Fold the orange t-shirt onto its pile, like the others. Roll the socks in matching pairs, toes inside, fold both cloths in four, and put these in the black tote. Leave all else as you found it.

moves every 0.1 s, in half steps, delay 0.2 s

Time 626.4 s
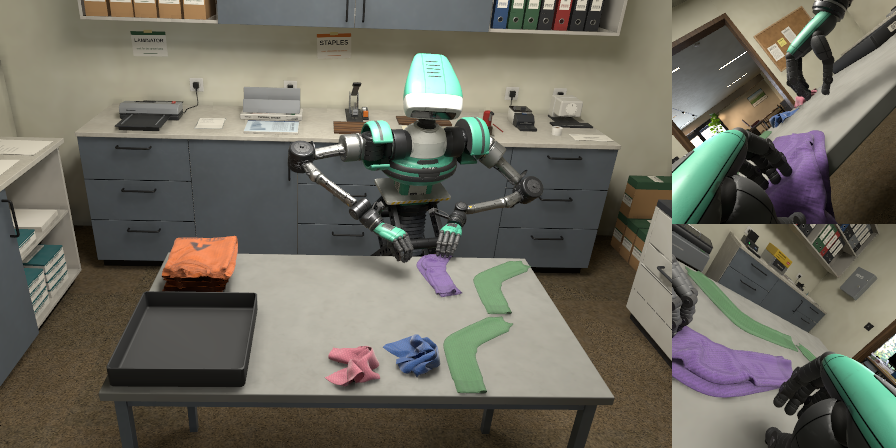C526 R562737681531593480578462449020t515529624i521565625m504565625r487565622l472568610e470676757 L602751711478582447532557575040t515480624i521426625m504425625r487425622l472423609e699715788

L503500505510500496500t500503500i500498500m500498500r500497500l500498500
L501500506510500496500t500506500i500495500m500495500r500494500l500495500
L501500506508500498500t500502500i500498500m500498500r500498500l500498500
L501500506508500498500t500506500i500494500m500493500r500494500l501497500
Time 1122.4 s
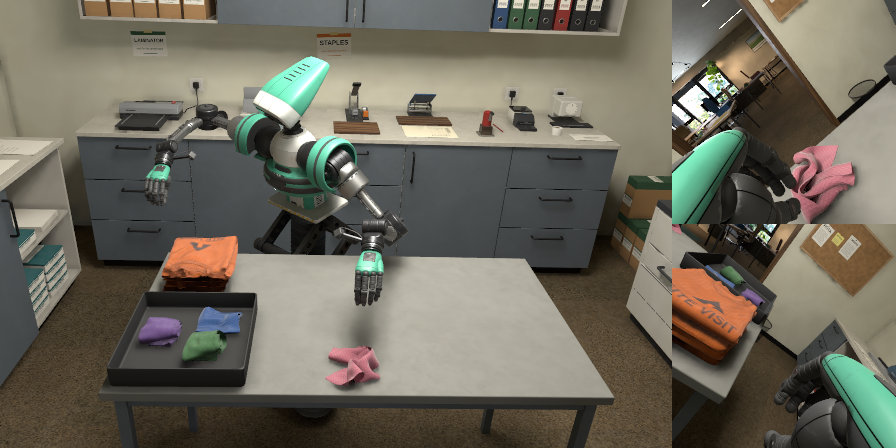C526 R346714730499595469498469405026t515526625i521568625m504568625r487568622l472570610e366667849 L522718583495593464513537592009t515465625i521441626m504441626r487441622l472439609e551718695

L498500501
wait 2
L498500501
hold
L498500501
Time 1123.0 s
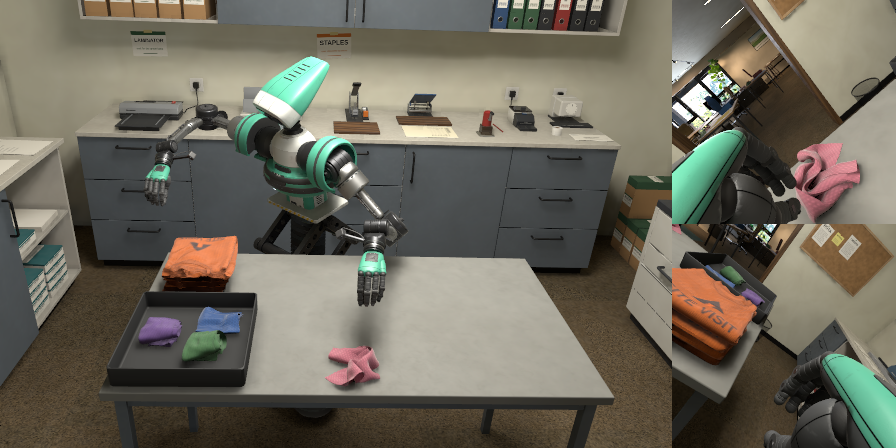C526 R346714730499595469498469405026t515526625i521568625m504568625r487568622l472570610e366667849 L522718583495593464513537592008t515465625i521441626m504441626r487441622l472439609e551718695

hold
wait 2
L489502478498500501500t500501500i500499500m500499500r500499500l500499500
L476504454497500502500t500502500i500498500m500498500r500498500l500498500
L465510432496498500500e490472450
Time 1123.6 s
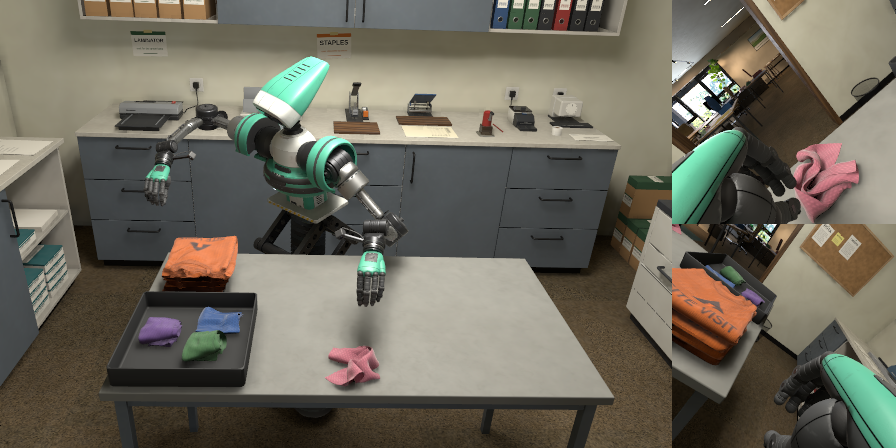C526 R346714730499595469498469405026t515526625i521568625m504568625r487568622l472570610e366667849 L522718582495593463513537592009t515465625i521441626m504441626r487441622l472439609e551718696

L457514418496498500500
L459518417494498501500t500503500i500498500m500498500r500498500l500498500
L462518423494498501500t500502500
L463520429494498501500t500503500i500497500m500497500r500497500l500497500
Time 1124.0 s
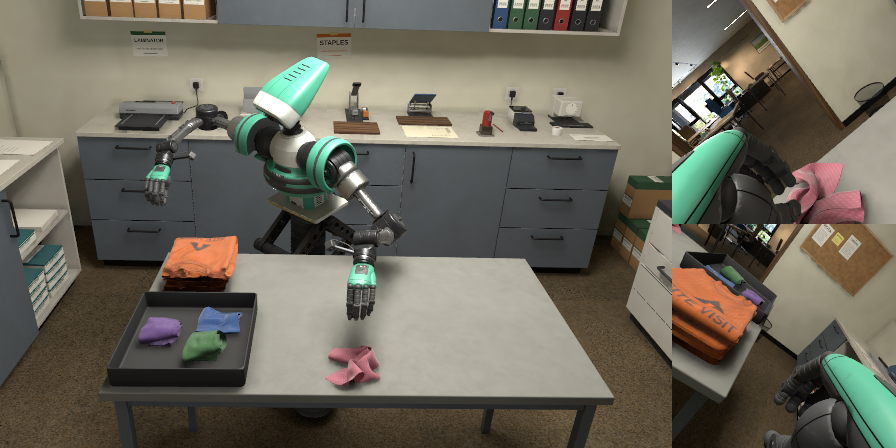C526 R346714730499595469498469405026t515526625i521568625m504568625r487568622l472570610e366667849 L513721565495592461512540591013t515467625i521439626m504439626r487438622l472437609e547711682

L469522434493498500500t500501500i500499500m500499500r500499500l500499500
L473526441493498500500t500503500i500497500m500497500r500497500l500497500
L475526447494498501500t500502500i500499500m500499500r500499500l500499500
L480526456494498501500t500504500i500496500m500496500r500496500l500496500
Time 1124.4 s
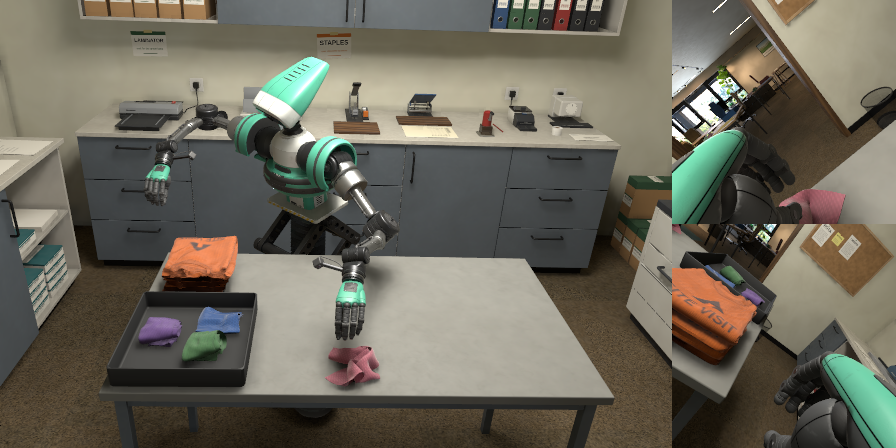C526 R346714730499595469498469405026t515526625i521568625m504568625r487568622l472570610e366667849 L507726551496590457511543590018t515470625i521437626m504436626r487436622l472434609e538708672

L487528463494498501500
L490532469496500500500
L493536474
L494540478
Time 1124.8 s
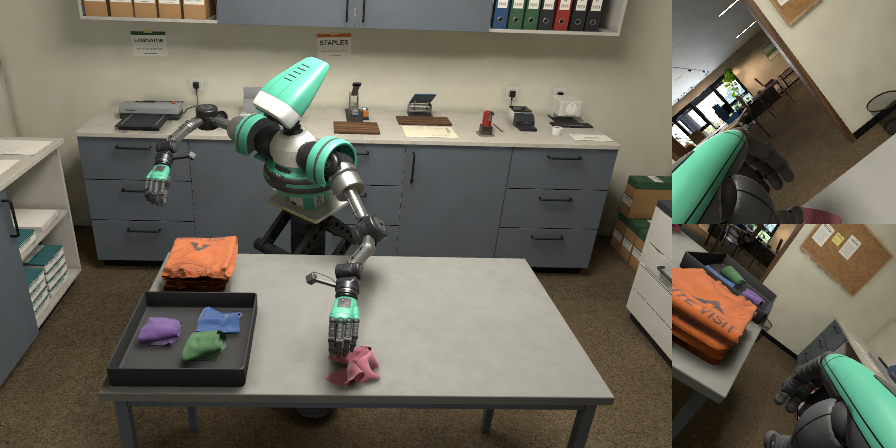C526 R346714730499595469498469405026t515526625i521568625m504568625r487568622l472570610e366667849 L504731543495589454509546588025t514473625i521433626m504433626r487432622l472431609e531708668

L497540483
L498534489
L500528496
L499524498
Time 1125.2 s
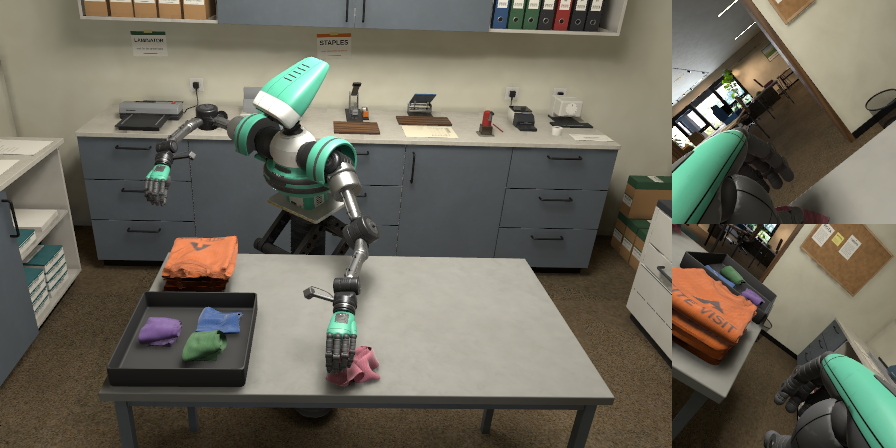C526 R346714730499595469498469405026t515526625i521568625m504568625r487568622l472570610e366667849 L502741538495589454510546588026t514474625i521433626m504432626r487432622l472430609e523708665

L500522500
L500518500
L500514500
hold
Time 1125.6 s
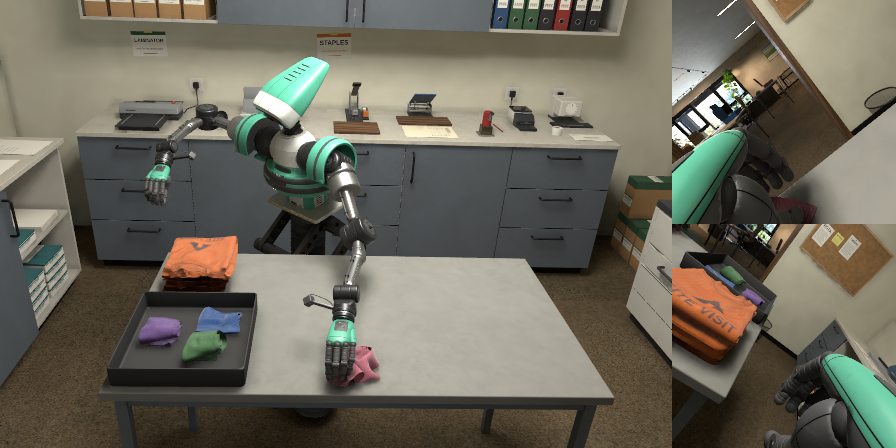C526 R346714730499595469498469405026t515526625i521568625m504568625r487568622l472570610e366667849 L502745538495589454510546588026t514474625i521433626m504432626r487432622l472430609e521708665

L502508499
L502508499t501503500
hold
Lt501504501
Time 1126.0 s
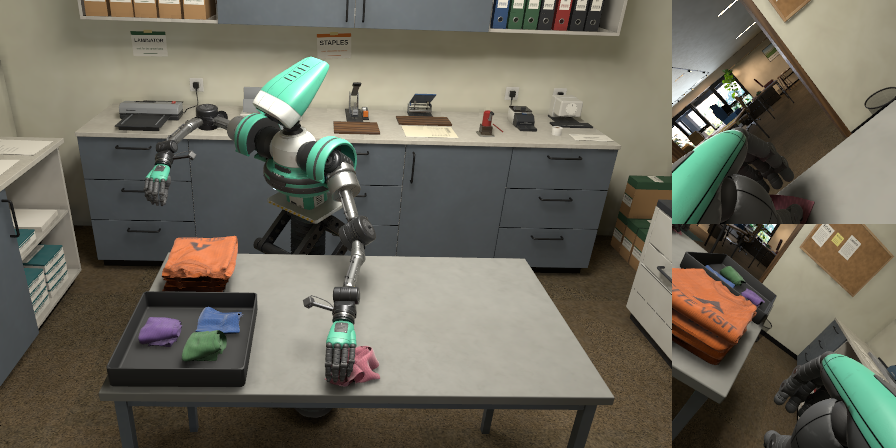C526 R346714731499595469498469405026t515526625i521568625m504568625r487568622l472570610e366667849 L502746538495588453510547588023t515471624i521433626m504432626r487432622l472430609e521708665

Lt500505501
L497506499t500506501
L486506499500502500500
L471506502500504500500t501507501
L455506504500506500500
L445508510502510499500t501507501
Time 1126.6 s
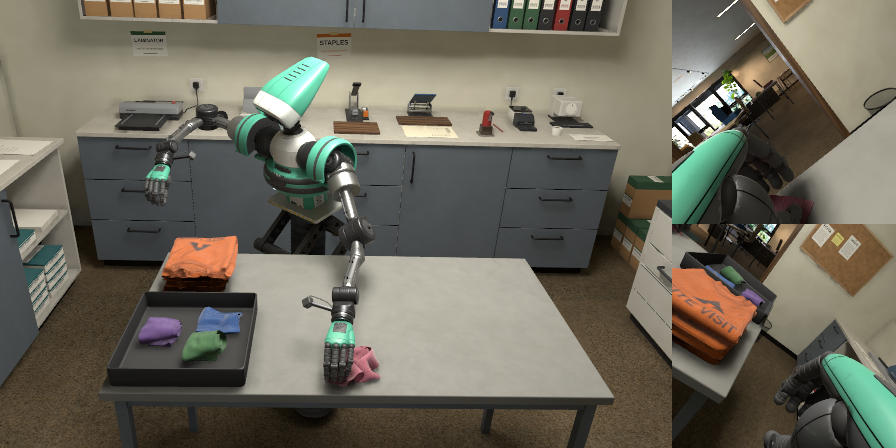C526 R346714731499595469498469405026t515526625i521568625m504568625r487568622l472570610e366667849 L500746538494588453511547588024t514472624i521433626m504432626r487432622l472430609e520709665

L446508515502510499500
L449508517500510500500
L457508522500514500500t502506502
L462508526503518501500t502506502
